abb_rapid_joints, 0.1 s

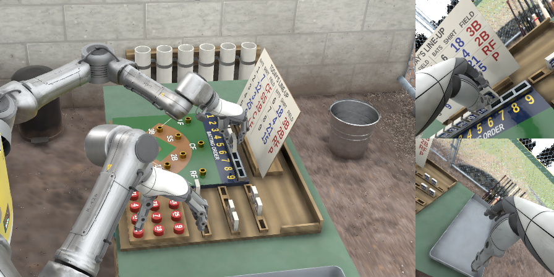R joints 82 88 -35 111 -88 97 -135, 494 -301 1190, 0 0 -100, 100 0 0, 104, tips 9 -10 133, 25 112 135, 7 113 135, -11 113 131. L joints 74 62 -69 101 50 -67 63, 772 268 970, 13 7 -99, -99 0 -13, 7, tips 17 -39 134, 26 -61 136, 7 -62 135, -11 -46 60. Torso joints 621. Base. Camera 364 -1216 2039, 18 80 -57, 98 -18 5
T_ROB_R: MoveAbsJ [81.9,87.8,-34.9,110.8,-88.1,96.9,-135.3], vmax, fine, tool0;
T_ROB_R: g_MoveTo 103.7;
T_ROB_R: Set_thumb [8.8,-10.0,133.1];
T_ROB_R: Set_index [24.9,112.2,134.9];
T_ROB_R: Set_middle [6.5,112.7,135.3];
T_ROB_R: Set_ring [-11.4,113.1,131.3];
T_ROB_L: MoveAbsJ [74.0,62.1,-68.8,101.4,49.8,-66.6,62.7], vmax, fine, tool0;
T_ROB_L: g_MoveTo 6.6;
T_ROB_L: Set_thumb [16.6,-38.8,134.2];
T_ROB_L: Set_index [25.6,-61.4,135.8];
T_ROB_L: Set_middle [7.3,-61.6,135.5];
T_ROB_L: Set_ring [-10.8,-46.3,60.3];
Set_torso [621.0];
Set_base [0.0,0.0,0.0];

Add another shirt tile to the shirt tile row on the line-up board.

T_ROB_R: MoveAbsJ [82.0,87.7,-34.9,110.7,-88.1,96.9,-135.4], vmax, fine, tool0;
T_ROB_L: MoveAbsJ [72.5,62.7,-69.6,100.2,46.9,-63.5,62.6], vmax, fine, tool0;
T_ROB_L: g_MoveTo 0.0;
T_ROB_L: Set_thumb [17.1,-59.8,126.2];
T_ROB_L: Set_index [23.5,-50.2,131.5];
T_ROB_L: Set_middle [6.1,-52.2,130.4];
T_ROB_L: Set_ring [-10.8,-46.0,60.6];
